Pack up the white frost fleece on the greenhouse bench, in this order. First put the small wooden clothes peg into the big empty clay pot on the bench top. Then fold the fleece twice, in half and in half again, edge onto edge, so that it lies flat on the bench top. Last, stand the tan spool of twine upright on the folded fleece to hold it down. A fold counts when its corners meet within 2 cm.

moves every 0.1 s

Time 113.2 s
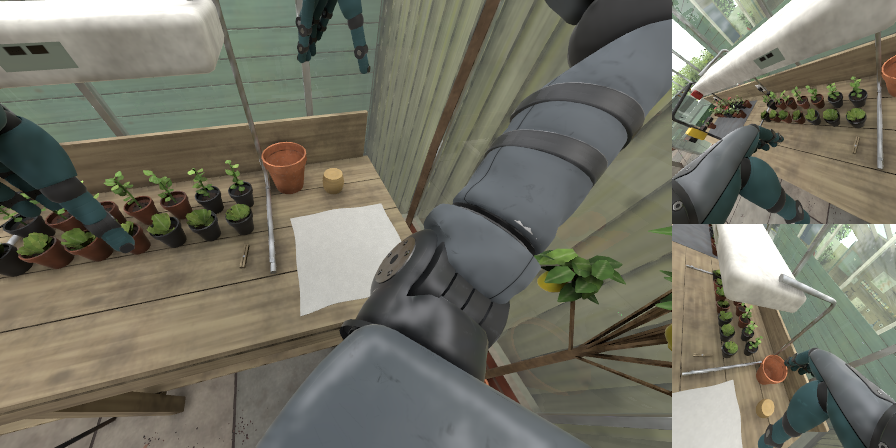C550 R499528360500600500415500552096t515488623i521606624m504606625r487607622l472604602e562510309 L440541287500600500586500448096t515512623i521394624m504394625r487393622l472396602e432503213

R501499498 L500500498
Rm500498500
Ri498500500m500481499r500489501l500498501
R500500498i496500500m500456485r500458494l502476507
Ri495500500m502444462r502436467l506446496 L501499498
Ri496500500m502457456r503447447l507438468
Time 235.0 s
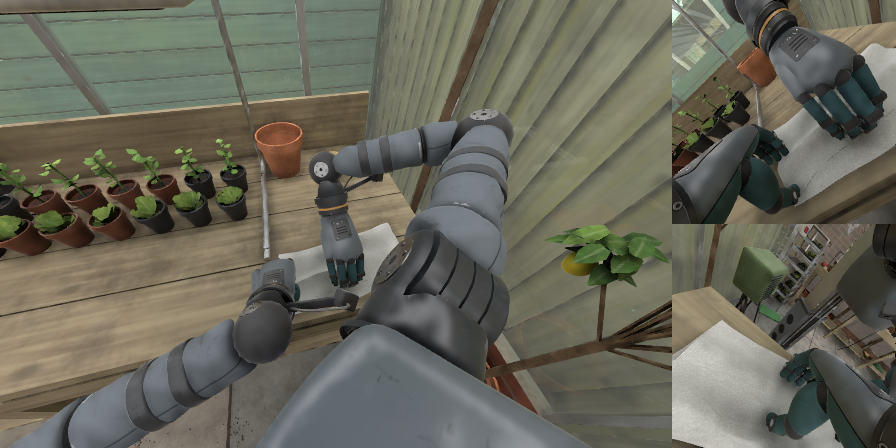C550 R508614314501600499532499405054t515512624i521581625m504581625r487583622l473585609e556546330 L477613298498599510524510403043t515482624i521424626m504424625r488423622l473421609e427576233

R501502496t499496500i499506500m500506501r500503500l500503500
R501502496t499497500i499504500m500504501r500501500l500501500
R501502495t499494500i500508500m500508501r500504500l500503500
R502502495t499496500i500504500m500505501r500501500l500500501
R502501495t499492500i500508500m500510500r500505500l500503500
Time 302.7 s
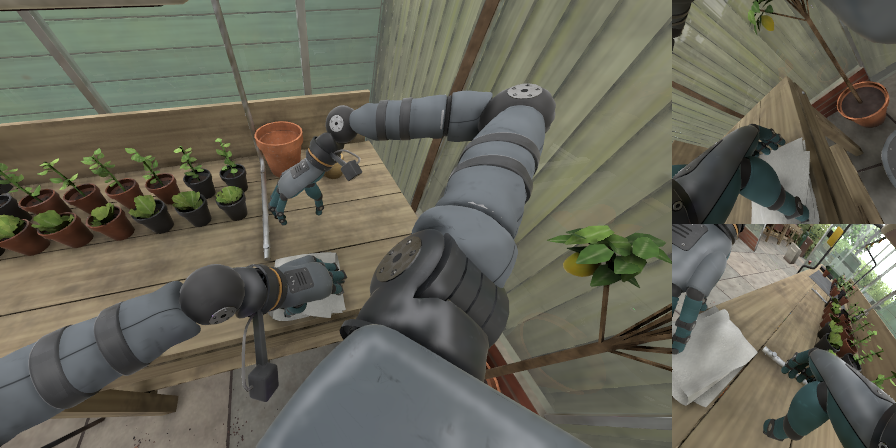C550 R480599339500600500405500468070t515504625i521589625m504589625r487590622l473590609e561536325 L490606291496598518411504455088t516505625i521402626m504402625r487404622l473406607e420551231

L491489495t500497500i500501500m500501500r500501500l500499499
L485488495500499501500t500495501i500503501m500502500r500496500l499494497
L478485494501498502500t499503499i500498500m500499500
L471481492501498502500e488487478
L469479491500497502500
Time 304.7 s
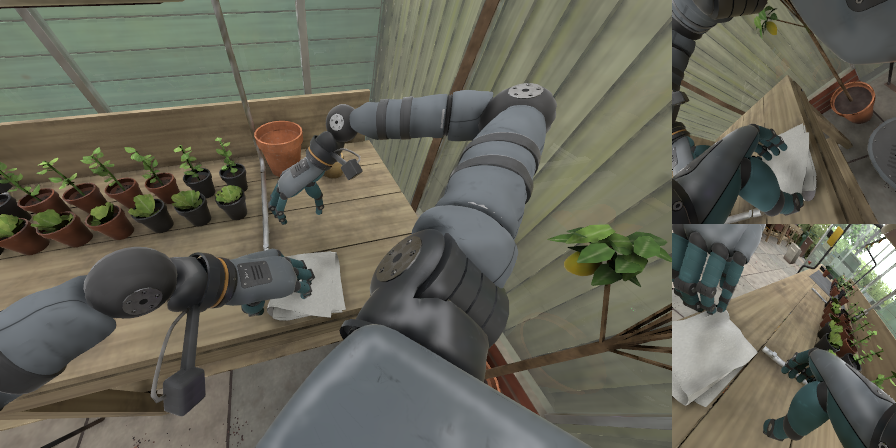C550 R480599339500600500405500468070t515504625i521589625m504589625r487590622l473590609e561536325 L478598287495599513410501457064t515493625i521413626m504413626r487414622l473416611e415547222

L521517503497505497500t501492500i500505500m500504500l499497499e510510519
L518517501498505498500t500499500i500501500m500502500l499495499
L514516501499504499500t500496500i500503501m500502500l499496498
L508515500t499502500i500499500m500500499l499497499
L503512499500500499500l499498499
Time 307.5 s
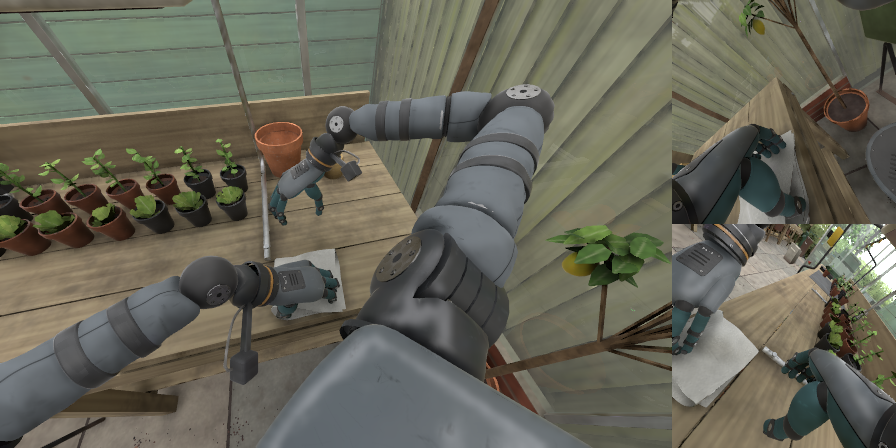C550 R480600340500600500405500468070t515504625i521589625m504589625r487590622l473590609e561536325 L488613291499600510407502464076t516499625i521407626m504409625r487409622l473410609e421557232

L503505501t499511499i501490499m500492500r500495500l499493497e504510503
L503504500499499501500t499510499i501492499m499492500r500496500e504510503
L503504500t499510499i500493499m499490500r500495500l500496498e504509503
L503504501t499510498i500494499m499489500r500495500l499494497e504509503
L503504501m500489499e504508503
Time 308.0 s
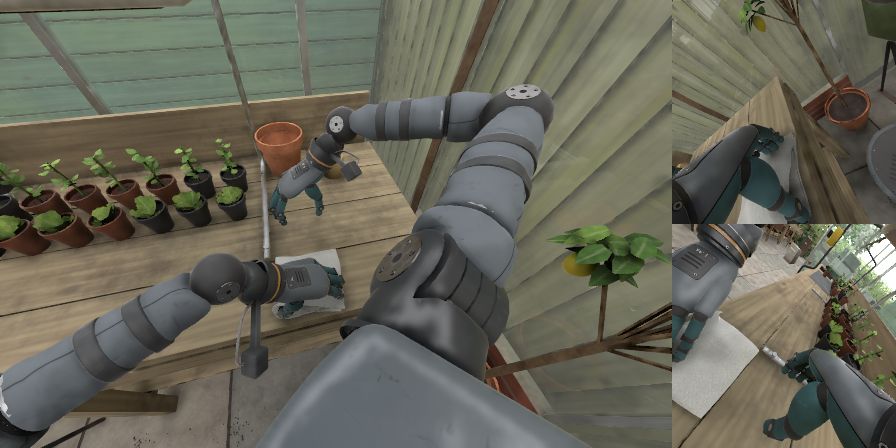C550 R480600340500600500405500468070t515504625i521589625m504589625r487590622l473590609e561536325 L490613292498600509407502463096t515509624i521394624m504402625r487402622l473405607e423561233

L503504500t499507497i500499500m500488499r500496500l499494497e504509502
L503504500500499501500i500504501e504510502
L502503500t500503499i500505502e504509502
Li499505501
Lt500498501i499505501m500505501
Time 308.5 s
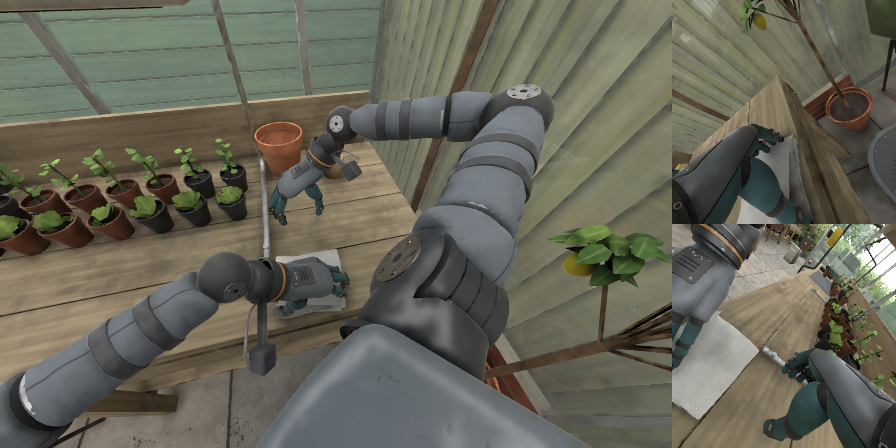C550 R480599339500600500405500468070t515504625i521589625m504589625r487590622l473590609e561536325 L491614293498600509407501462096t515515622i522395625m504390624r487398622l473402606e424565234

Lt500497501i499505501m500507501
Li500505501m500503501r500501500l499498499
Lt500487504i500509502m500504501r500505500l500501501
Lt500479505i500513502m500505501
Lt500478505m500506501r500504500
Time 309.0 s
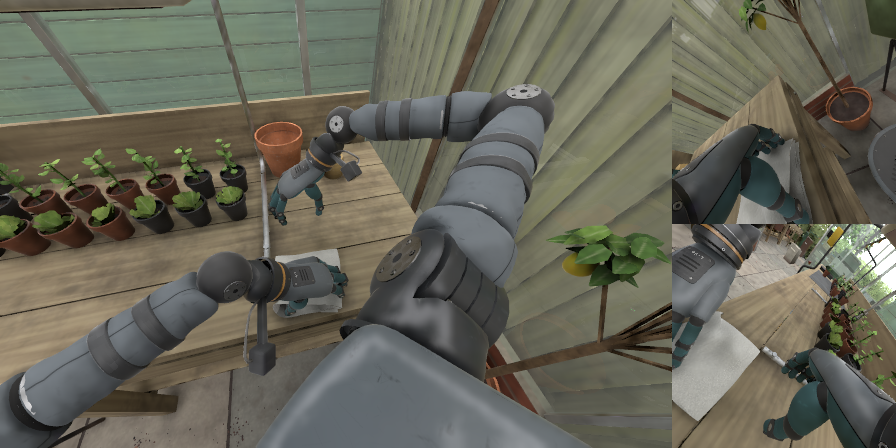C550 R480600339500600500405500468070t515504625i521589625m504589625r487590622l473590609e561536325 L491614293497600509408501462094t514509624i521402626m504397626r487402622l473403606e424564234

Lt501484503r500503500l500501501
Lt502492502i500503500r500503500
Lt502496501i500501500l500502501
Lt502499500i500499499m500499499r500502500
Lt502500500
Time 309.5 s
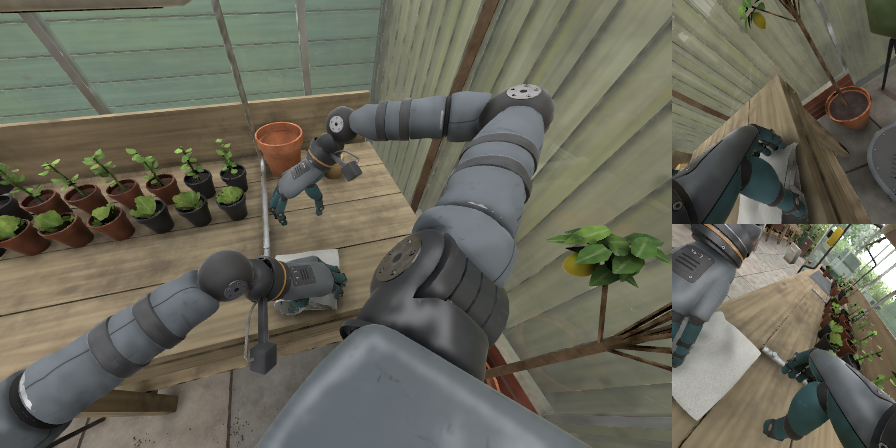C550 R480600340500600500405500468070t515504625i521589625m504589625r487590622l473590609e561536325 L491613293496600509408500462082t513502626i520409626m504401626r487406622l473405607e424564234

Lt502501500i500497500
L500500498t502502500i500495500m500498500r500497500l500498499
L500496498t502506499i500491500m500496500r500492500l499494497
L500491496t502508498i501490499m500495500r500491500l500492496
L500487494500500499500r500492500l500493497
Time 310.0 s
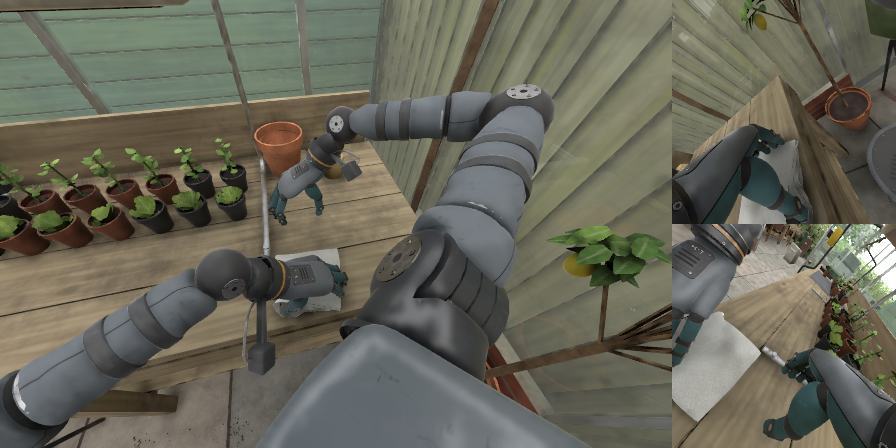C550 R480600339500600500405500468070t515504625i521589625m504589625r487590622l473590609e561536325 L491611292497600509408500462095t515508624i521398625m504397625r487399622l472402606e424563233

L499488494i500497499r500495500l500494497
L497489495
L494485494
L489480492501499500500
L482478490502497501500
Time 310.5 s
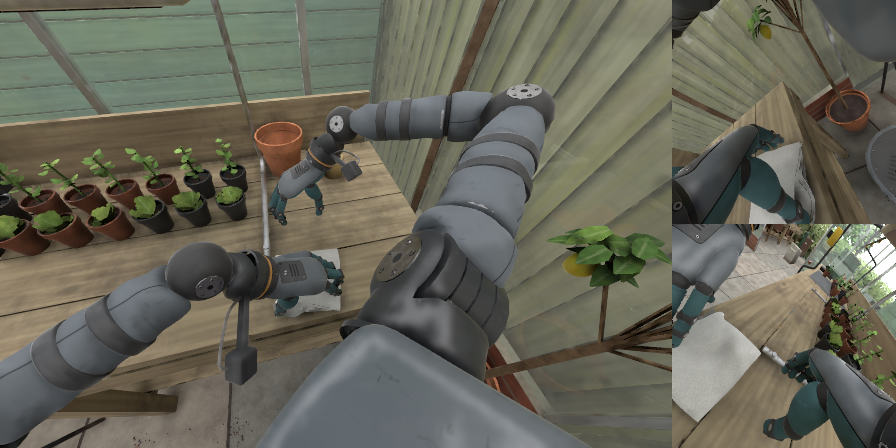C550 R480600339500600500405500468070t515504625i521589625m504589625r487590622l473590609e561536325 L488603290497600509408501461096t515511623i521397625m504395625r487394622l472396603e421559230

L476478488503496502500
L470480488503495503500
L467482488504494503500
L469484489504494502500
L474487490503495502500
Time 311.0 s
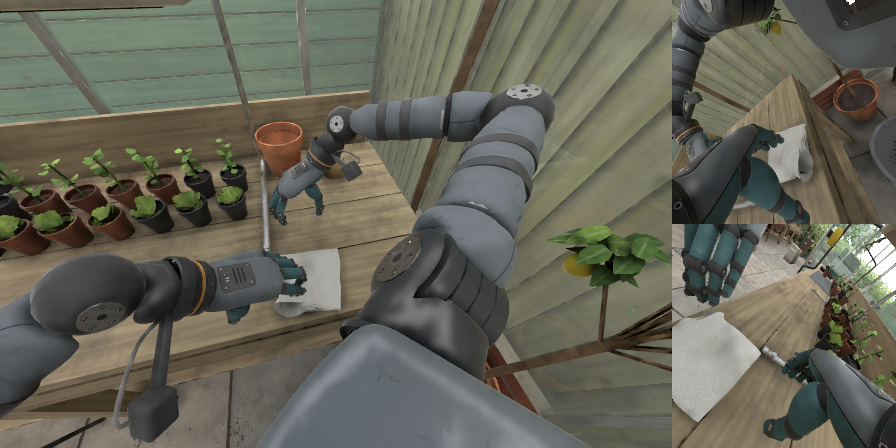C550 R480600339500600500405500468070t515504625i521589625m504589625r487590622l473590609e561536325 L471593284492598516412500452096t515511623i521397625m504395625r487394622l472396603e412554216

L482491493502496502500
L489494496
L495497497500499501500
hold
hold
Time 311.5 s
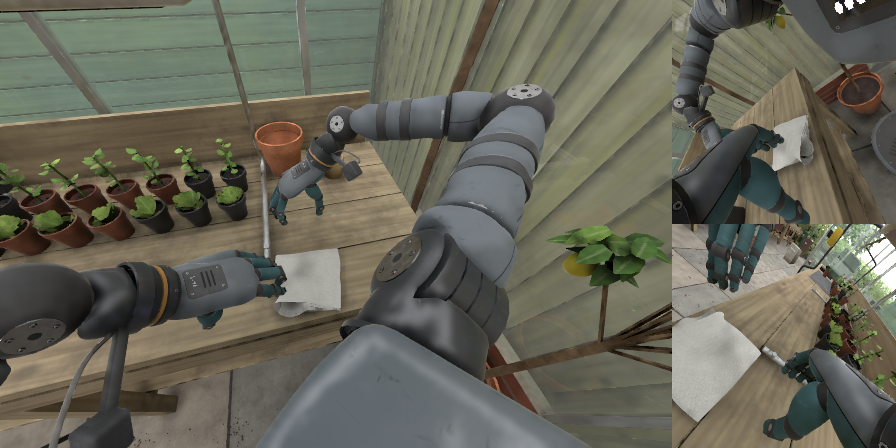C550 R480600339500600500405500468070t515504625i521589625m504589625r487590622l473590609e561536325 L465590282489598517414499449096t515511623i521397625m504395625r487394622l472396603e411552211

L500500499
R501499498500499500500t500496500i500504500m500504500r500504500l499505498 L500501499e501497502
R501500499499498501500t500495500i500505500m500505500r500505500l499506498 L498503501499502500500
R502501500499496501500 L496507503498505499500
R503501501498491502500 L492513507495509498500
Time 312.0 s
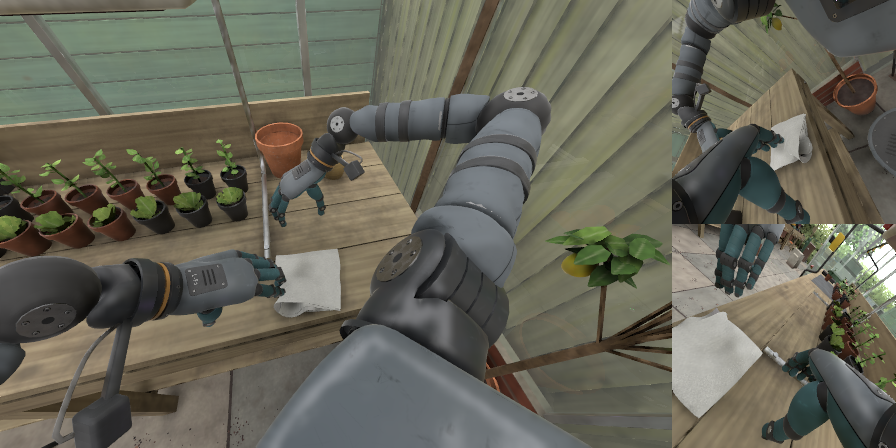C550 R481600340499600499407498463079t515500625i521594626m504594625r487594622l472595607e561537326 L464593284491599515411499454096t515511623i521397625m504395625r487394622l472396603e411553213

R504501502497488503500 L488518510492512498500
R506502503497485503500 L488522511492513498500
R507503502496483503500 L490525509493511499500
R506502502496483504500 L494524505495508500500
R506502502496483504500 L497521502498505500500
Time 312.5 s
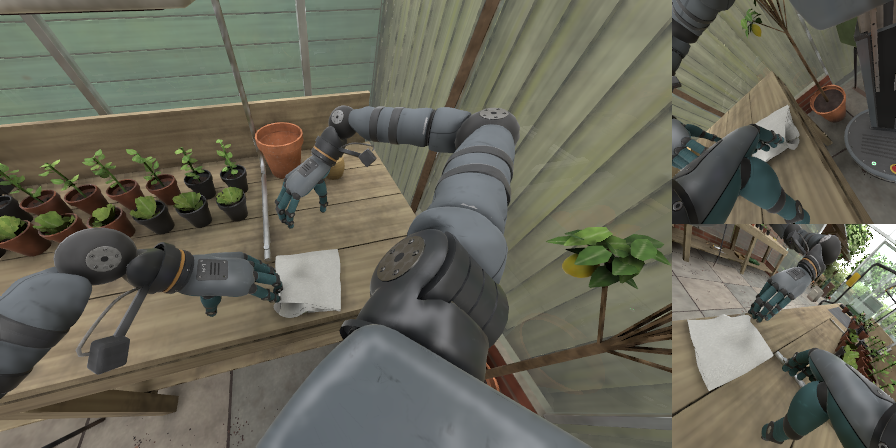C550 R483602341493599490423488438080t515499625i521594626m504594625r487595622l472596607e558545328 L459605288496600503404497472096t515511623i521397625m504395625r487394622l472396603e416560221

R507502502496482504500 L498518500
R507503503496482504500 L499516498500500500500
R506503503496483504500 L500514498
R506503503496483504500 L501512498
R506503503496482503500 L500509498i501500500
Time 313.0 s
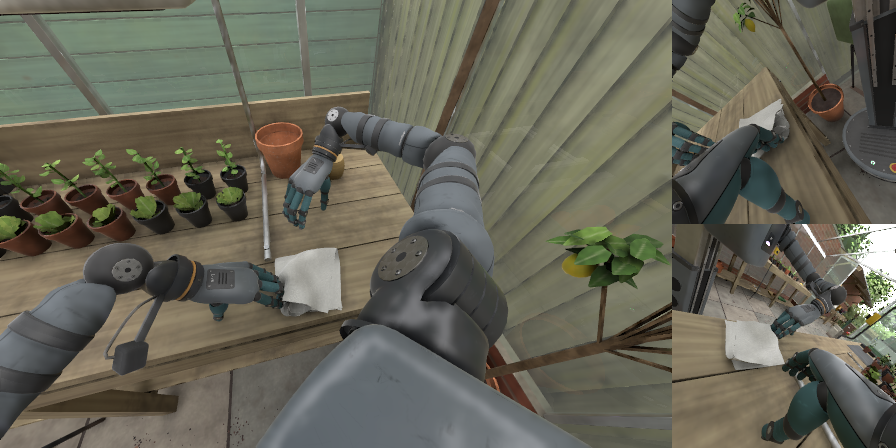C550 R486603344490597479449477417080t515499625i521594626m504594625r487595622l472596607e550557332 L458613289496600503404497473096t515511623i521396625m504395625r487394622l472396603e417565221

R506502502496483503500 L500503498
R506502502496485503500 L501498498r500500499
R505502501497487503500 L501491497
R504501500498490502500 L502482496501498500500e496488499
R503500499499494501500 L503476494502496501500
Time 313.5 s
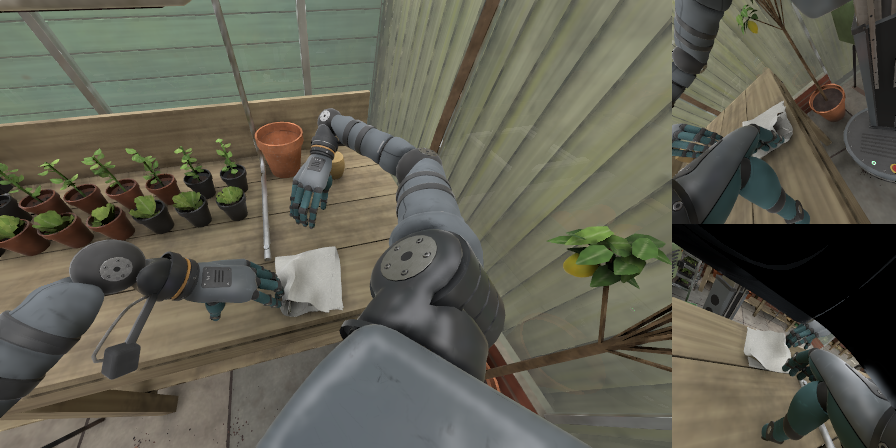C550 R489604345491595470472469409080t515499625i521594626m504594625r487595622l472596607e539564334 L459608287495600504404497471096t515511623i521397625m504395625r487394621l472396603e416562220

R501500499500497500500 L506471491505493501500
L508467487508490501500
L508469485508488502500
L509472485508488502500
L507479489506490501500
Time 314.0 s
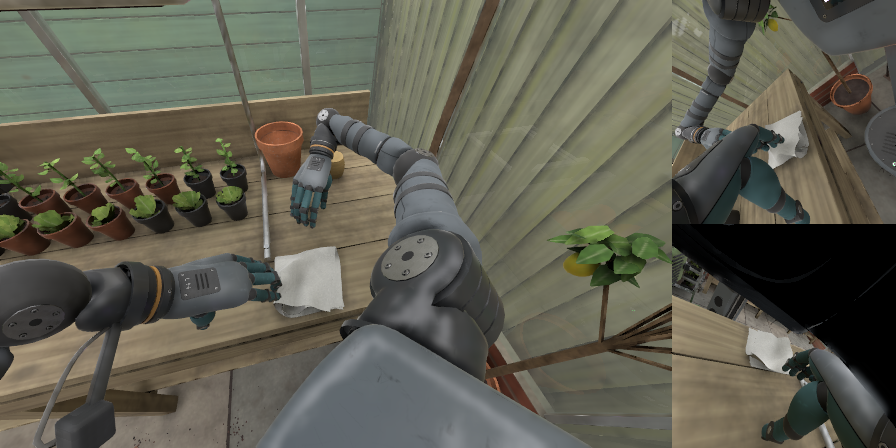C550 R489604345492595470474469409080t515499625i521594626m504594625r487595622l472596607e538565335 L463591282490598516412499453096t515511623i521397625m504395625r487394621l472396603e411554211

L505487493504494500500
L502495496
hold
L500500498500500500500
hold
Lt500498500i500502500m500503500r500504501l500502501
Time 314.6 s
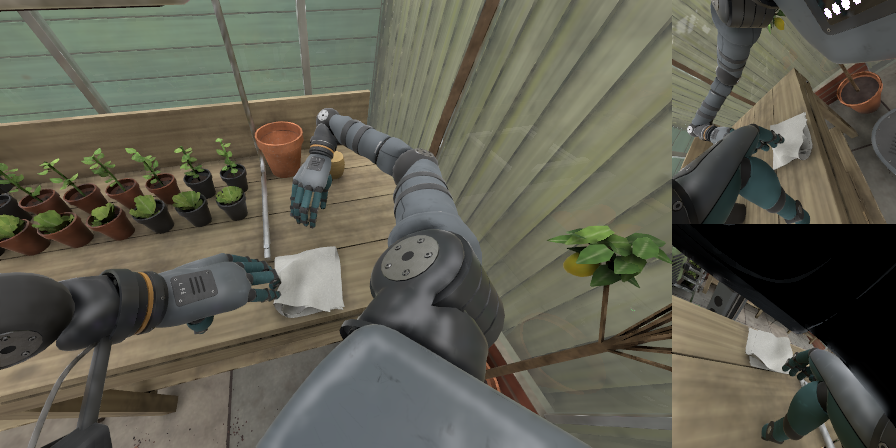C550 R489604345492595470474469409080t515499625i521594626m504594625r487595622l472596607e538565335 L463589281490598518414500449096t515511623i521397625m504395625r487394621l472396603e410552208

L503501499t500493501i500507500m500508500r500510501l500506503
R501499498 L505502500t500488501i500510500m500512500r500513500l500508504
L508504502499502499500t500485501m500512500r500511500
L511506502498503498500t500487500i500509499m500512500r500511500l500506503
L514508503498503498500t500489500i500511500m500512500r500512500l500507503
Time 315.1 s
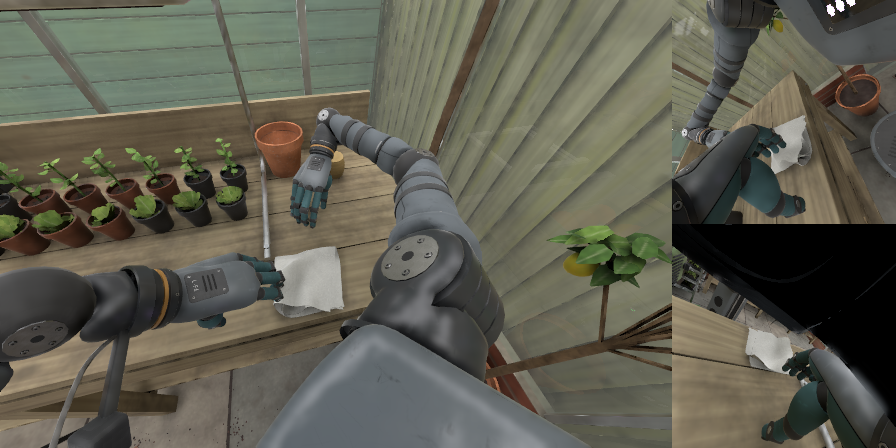C550 R489604345492595470474469409080t515499625i521594626m504594625r487595622l472596607e538565335 L467591282491598517413501451072t515496625i521409625m504410625r487409622l472405607e411553211

L515509503498503498500t500488500i500512500m500512500r500512500l500509502
L515509503498503499500t500488500i500512500m500512500r500512500l500511501
L515509503499504499500t500499500i500501500m501500500r500504500l500510500e506503514
L515509504499504498500t500493499i500504499m500501499r500504500l500509500e506505513
L515509504498503498500t500499500i500504500m500504500r500503500l500502500e507507514
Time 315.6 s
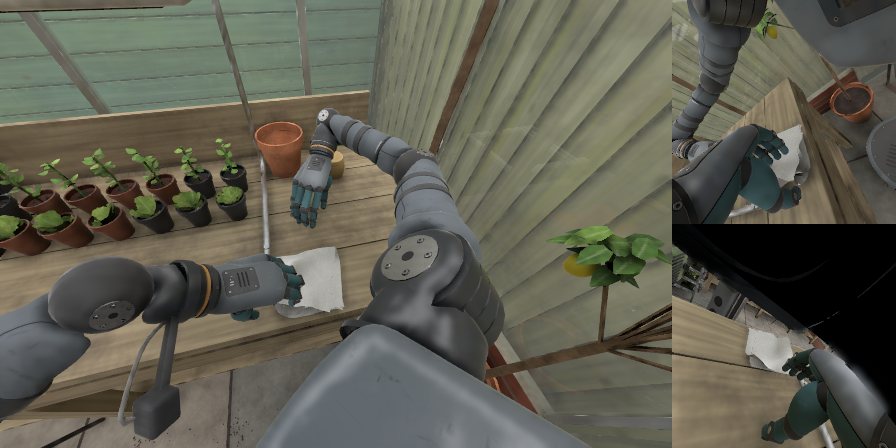C550 R489604345492595470474469409080t515499625i521594626m504594625r487595622l472596607e538565335 L475597284495599514410502457049t515485624i521421625m504420625r487423622l472420609e414556219

L515509503498503498500t500497500i500505500m500505500l500504500e507507513
L515508503498503498500t500498500i500503500m500504500l500502500e508506514
L514509503498503498500t500494499i500502500m500500499e507506512
L512509503t501486497i500506499m500502499
L508509502500501499500t500499500i500501500m500500501
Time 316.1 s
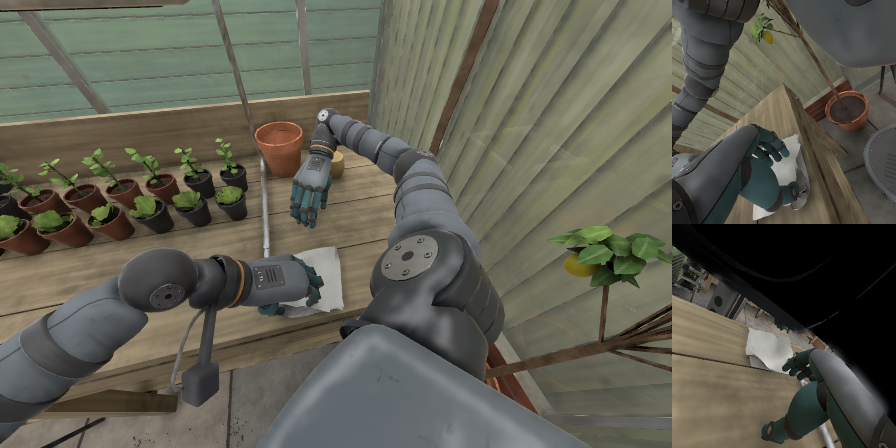C550 R489604345492595470474469409080t515499625i521594626m504594625r487595622l472596607e538565335 L483602287499600510408503462035t515476623i521427625m504425624r487426622l472424609e417558225

L506509501500501499500t500495499i500504499m500503500
L504510501t499507502i500497501m500500501
L503510501
L503509501
L503507500
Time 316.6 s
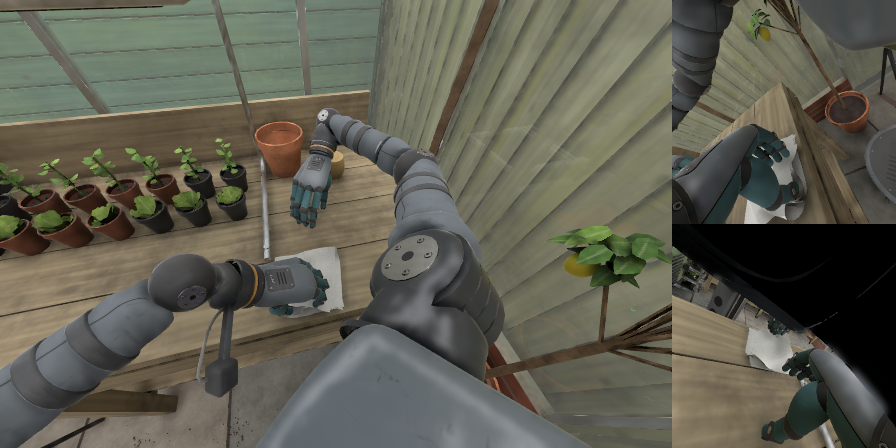C550 R489604345492595470474469409080t515499625i521594626m504594625r487595622l472596607e538565335 L485607288500600509407504463037t515479625i521427626m504426625r487426622l472424609e419562227

L502505500
L501504500
L500506501
L500508501
L500508501500502500500
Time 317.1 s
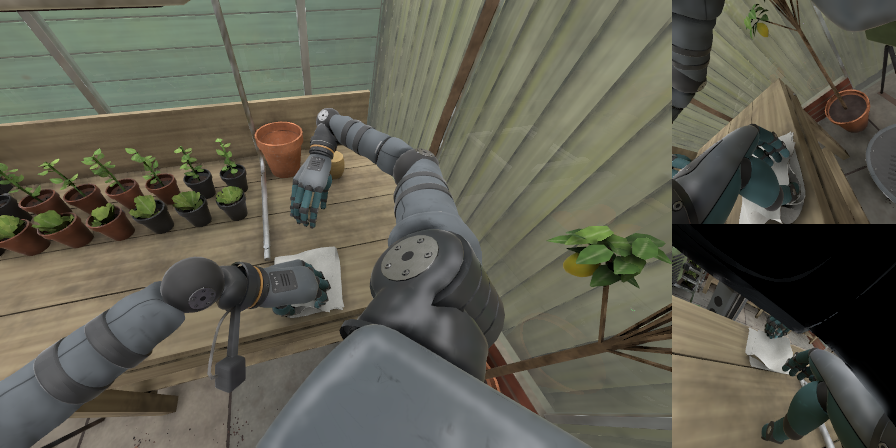C550 R489604345492595470474469409080t515499625i521594626m504594625r487595622l472596607e538565335 L485611289500600510407504463038t515479625i521427626m504426625r487426622l472424609e420564228

L500507501500503500500
L500505500
L500504499
L500504499500500501500
L500504499t500502500i500498500m500498500r500498500l500498500
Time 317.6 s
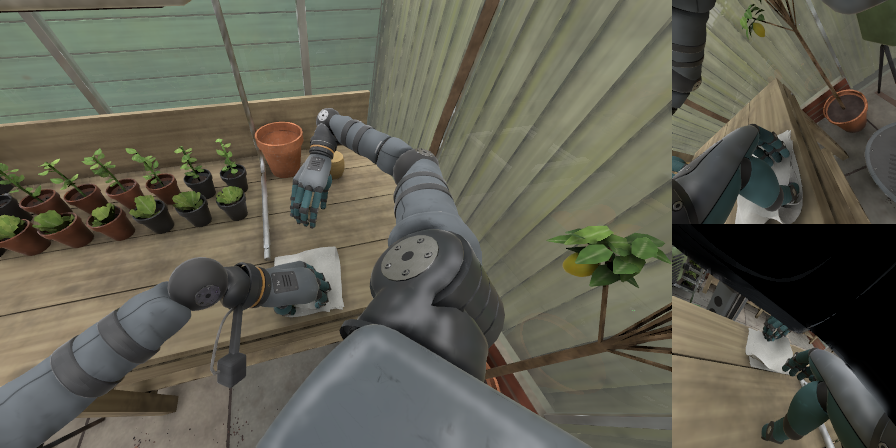C550 R489604345492595470474469409080t515499625i521594626m504594625r487595622l472596607e538565335 L485613290500600510406504465038t515480625i521427626m504426625r487426622l472424609e421566229

L500504500i500497500
L500504500
L500504500t500505500i500493500m500496500r500497500l500497500
L501504500500499501500t500504500i500494500r500498500l500498500
L501504500t500508499i500490500m500493500r500495500l500496500
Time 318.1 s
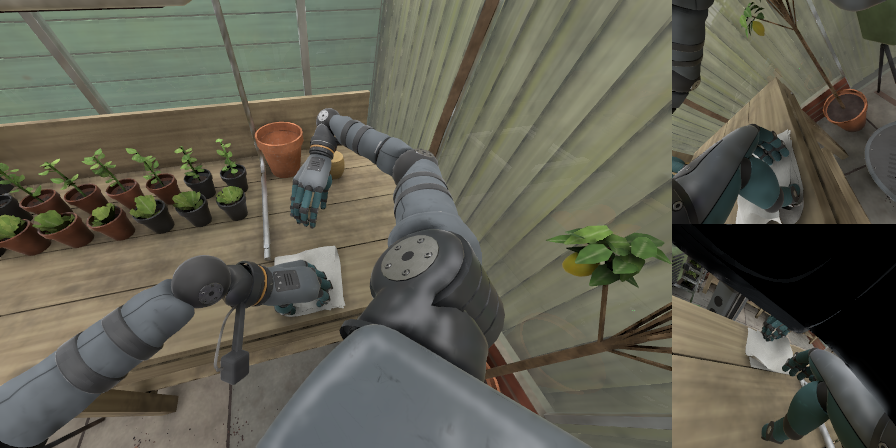C550 R489604345492595470474469409080t515499625i521594626m504594625r487595622l472596607e538565335 L486613291500600509406503465043t515482624i521425625m504423625r487423622l472420609e421565229

L501504500t500506499i500492500m500495500r500498500l500499500
L501504500t499511500i500488500m500491500r500495500l500495500
L501503500t499508500m500494500r500498500l500498500
L501503500t499512500i500486500m500491500r500494500l501497500
L501503500i500490500m500495500r500497500l501497500
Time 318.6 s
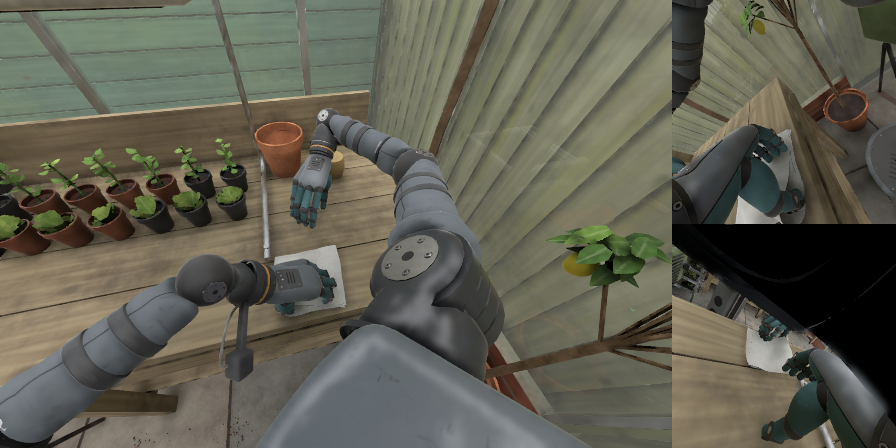C550 R489604345492595470474469409080t515499625i521594626m504594625r487595622l472596607e538565335 L486613292500600509407503465059t515489624i521415625m504414625r487418622l472416609e422565230

L501503500500499501500t499514500i500488500m500492500r500494500l501496500
Lt499513500l500495499
L500503499t499514499i500493499m500493499r500494500l500495499
L500503499499500501500t500513499i500494499m500494500r500495500l500495498
L500503499l500496499
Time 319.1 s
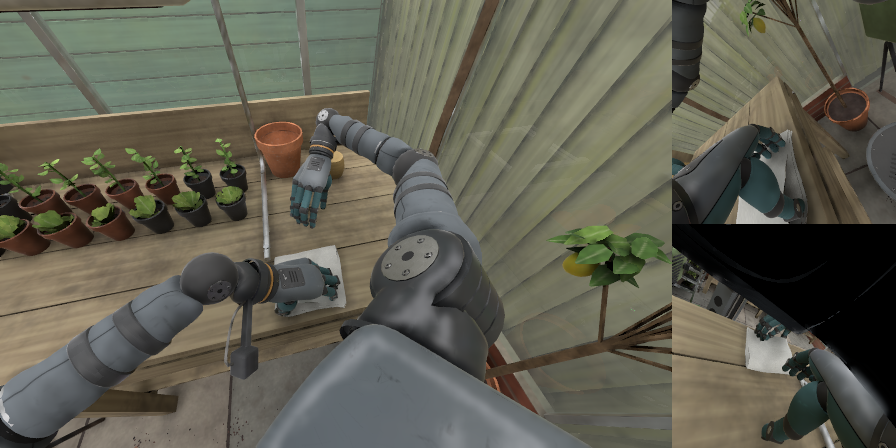C550 R489604345492595470474469409080t515499625i521594626m504594625r487595622l472596607e538565335 L487613292499600509407502464081t514500624i521404625m504405624r487410622l473408608e422565231

L500503499t501504500i500500501m500498501r501500500l500501500
Lt501491501i500508502m500503501r500504500l499502501
L499502498t501482501i500513502m500505501
L499499498t501475500i500516501m500507500
L499494497500499501500t501481499i500512500
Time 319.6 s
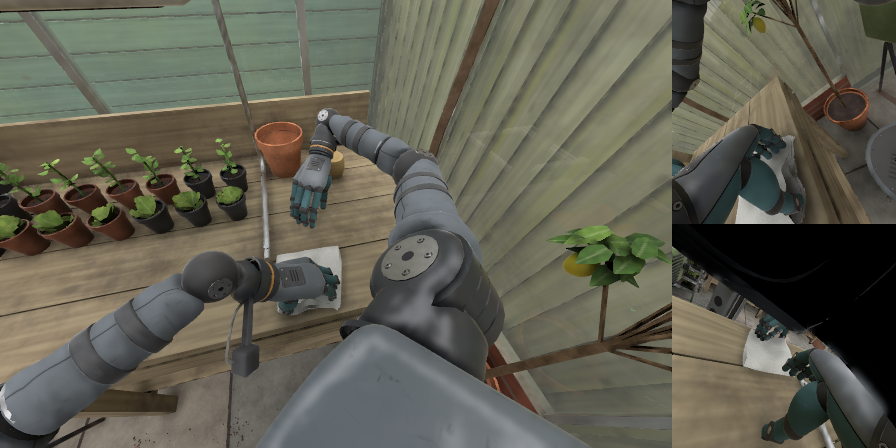C550 R489604345492595470474469409080t515499625i521594626m504594625r487595622l472596607e538565335 L487613292499600509407502464064t515489625i521410626m504410625r487412622l472410609e423565231

L500485495t501491499m500504500r500503500l501503500
L501478493500498500500t500497499i500507499m500507500r500509500l500508500
L497482493501498500500t499515500i500495499m500500501r500499500l500498499
L493488493501498501500t499520500i500488500m500493500r500491500l500491498
L486488492502497501500
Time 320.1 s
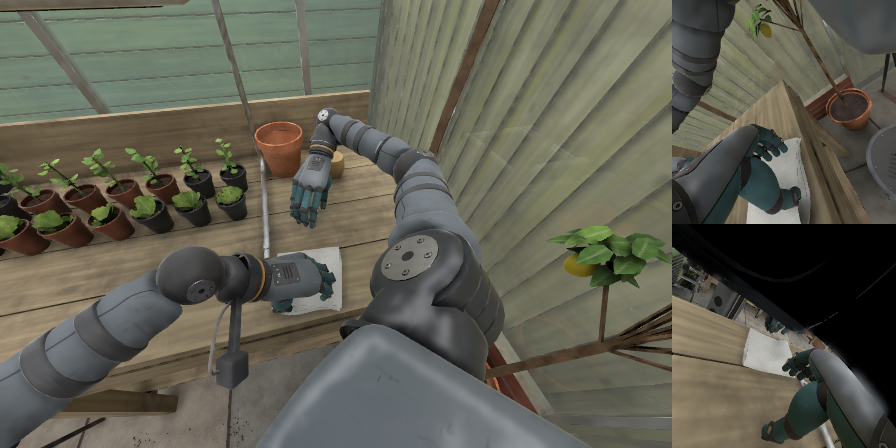C550 R489604345492595470474469409080t515499625i521594626m504594625r487595622l472596607e538565335 L486605289497599510408501461061t515490624i521414625m504413626r487413622l472410609e420560229

L479483490503496502500i500493500
L473478487504495503500e485484477
L470476486504494503500e485481474
L473478487504494502500e488485475
L478481489503495502500e492491480
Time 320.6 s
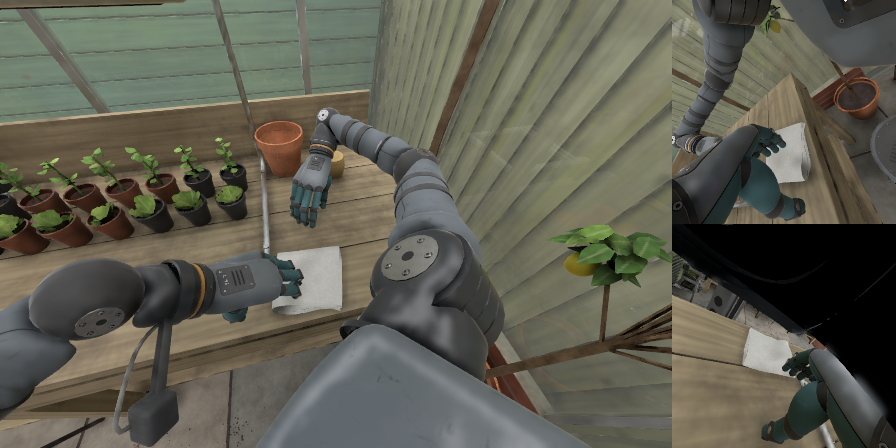C550 R489604345492595470474469409080t515499625i521594626m504594625r487595622l472596607e538565335 L471593284492598516412501452077t515499624i521407625m504407625r487407622l473406607e412552215

L487489493
hold
hold
hold
R502497499501504499500t500496500i500504500m500504500r500504500l500503499 L497499497500497500500
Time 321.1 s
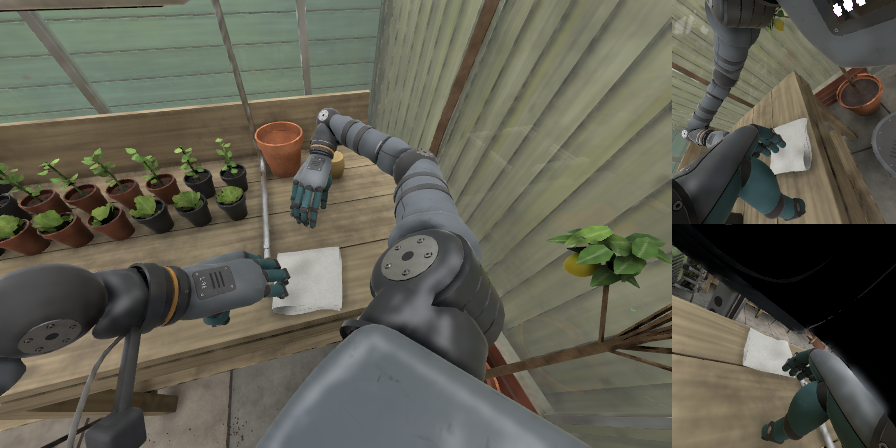C550 R489604345492595470474469409080t515499625i521594626m504594625r487595622l472596607e538565335 L468590282490598517413500450077t515499624i521407625m504407625r487407622l473406607e411551212

R504494501503509498500t500491499i500508500m500510500r500509500l500507496 L493497496499495499500
R507489505505517497500t500489498i500508499m500512500r500511500l500508496 L488495495499492499500
R510485508506524496500i500507499 L483494494498488499500
R512482510508530495500i500504499l500505497 L479492493498485498500
R512480512509534494500m500501500 L476490492497483497500
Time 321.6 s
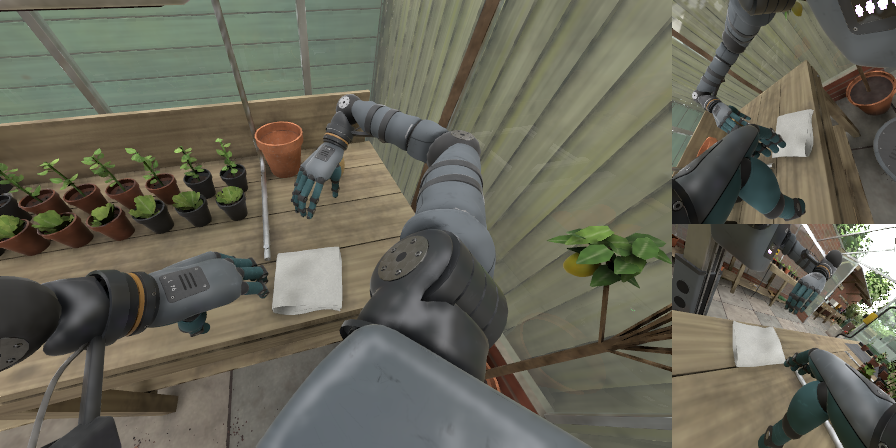C550 R493598350490598483440481422096t515488623i521605624m504606625r487606622l472603603e553552331 L460588280490599512424501435077t515499624i521407625m504407625r487406622l473406607e409549205

R512480515508535493500 L477491492497484498500
R512482520506536494500e521464481 L480493494498487498500
R512486526504537495500 L486495496499491499500
R511488531502537496500 L491497497499494499500
R510489533501536497500 L496498498499497500500
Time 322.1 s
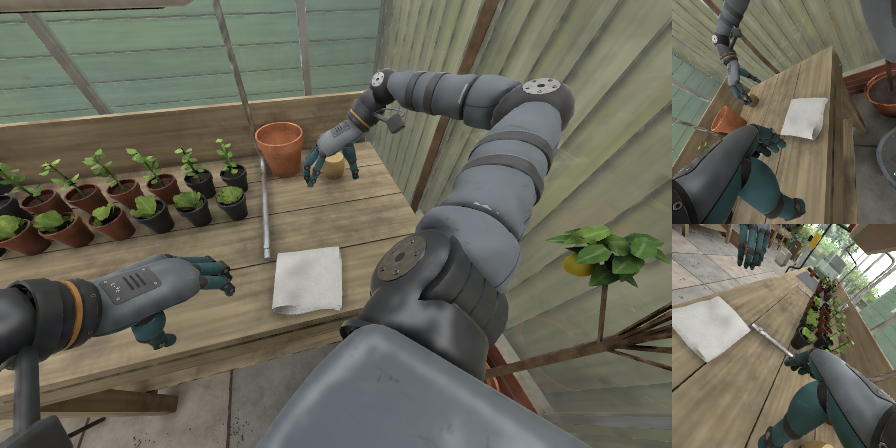C550 R499589364496600498402496479096t515488623i521606624m504607625r487606622l473602604e564533322 L450585278492599507441500420077t515499624i521407625m504407625r487406622l473406607e408547199

R509490535501537497500
R506492536501537497500e494485498
R501495536501537498500e488484502
R496498536501537499500e482485507
R493500537500536500500e475485510
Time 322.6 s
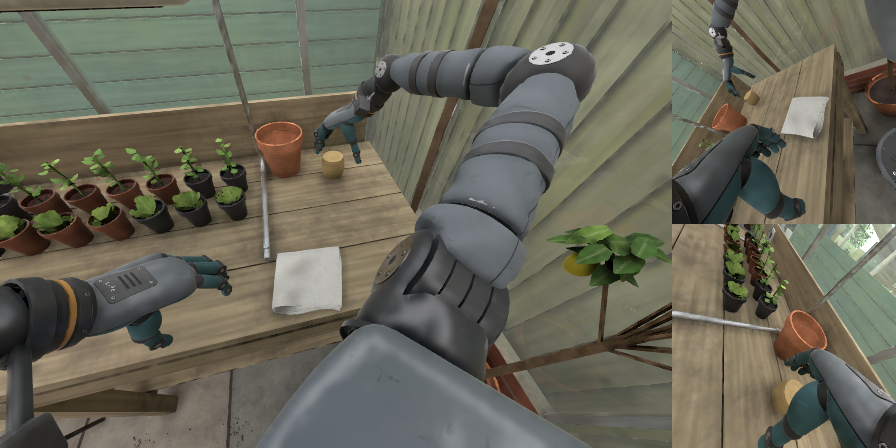C550 R501586385500600500412500548096t515488623i521606624m504607625r487606622l473602604e560524322 L450584278491599506441500419077t515499624i521407625m504407625r487406622l473406607e408547199

R492502534500533500500
R493502529501529500500
R494502519501520500500
R496501511501512500500
R498500504501506500500
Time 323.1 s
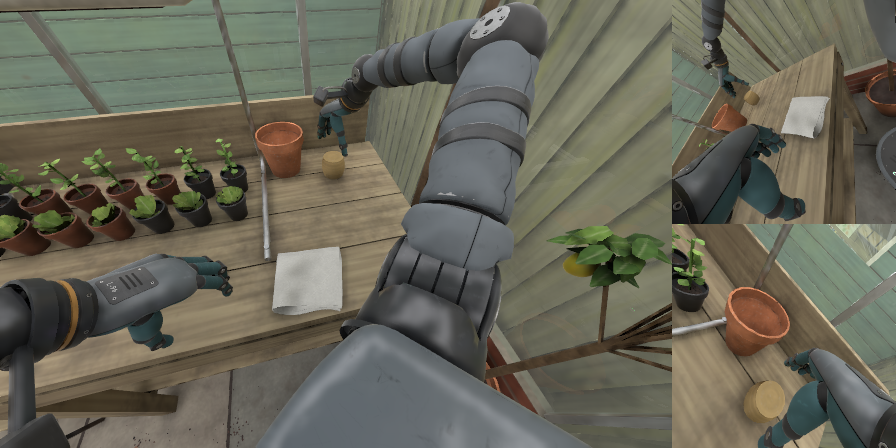C550 R498587399500600500443500582096t515488623i521606624m504607625r487606622l473602603e546518326 L450584277491599506441500419077t515499624i521407625m504407625r487406622l473406607e408547198

R500499500
hold
hold
R501504498
R501509498
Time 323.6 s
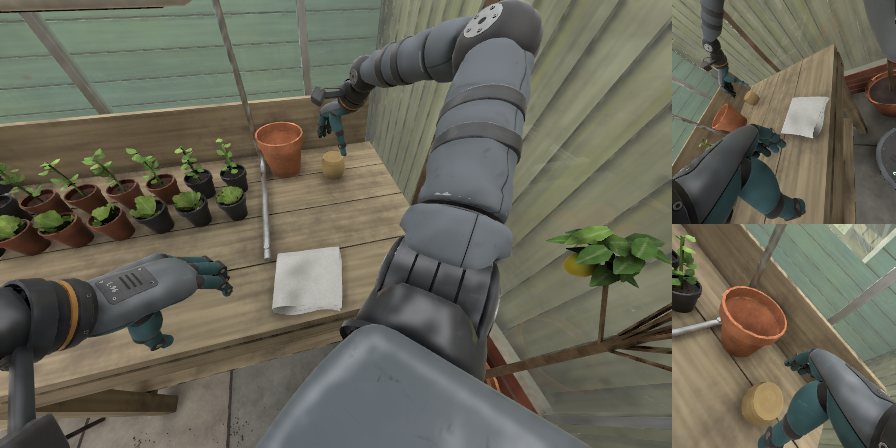C550 R497588400500600501444499583096t515488623i521606624m504607625r487606622l473603603e545518326 L450584277491599506441500419077t515499624i521407625m504407625r487406622l473406607e408547199

R501517498499501500500
R501523498
R501528499
R500529498e495514508
R500523498e494511507
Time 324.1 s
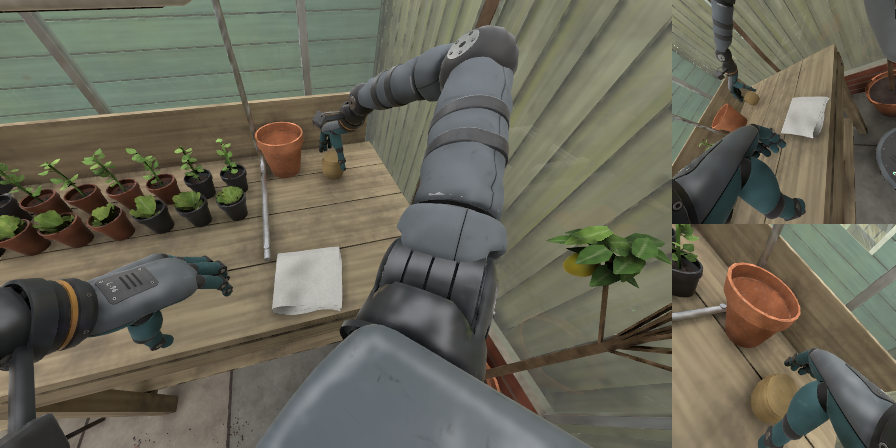C550 R498602400500600499445501584096t515488623i521606624m504607625r487606622l473603603e543523329 L450584277491599506441500419077t515499624i521407625m504407625r487406622l473406607e408547198

R500515498e496509505
R501508498e498506503
R501503498e499504502
Re499503502
hold
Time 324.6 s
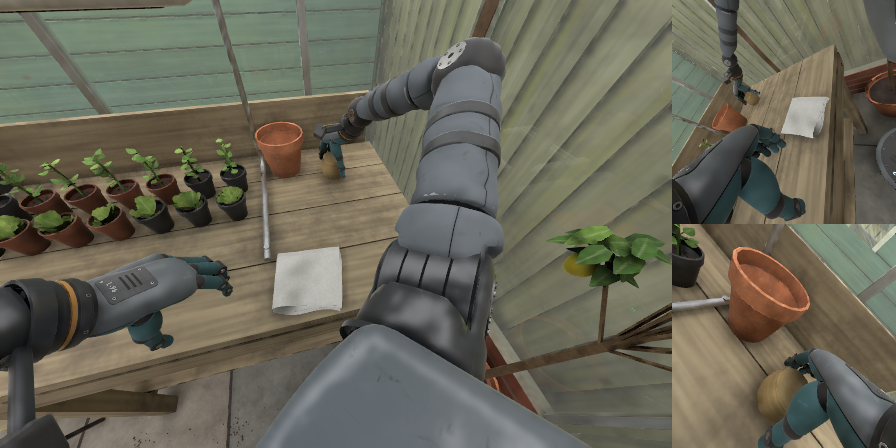C550 R498607400500600500445500584096t515488623i521606624m504607625r487606622l473603603e543526331 L450584277491599506441500419077t515499624i521407625m504407625r487406622l473406607e408547198

hold
Rt500508502i500498501m500497500r500498500l500497502
Rt500513501i500492501m500491500r500492500l500493504
Rt500516501i500489501m500488500r500489500l500490505
Rt500512500i500487500m500488500r500489499l500490504
Rt500512500i500489500m500488500r500489500l500490503
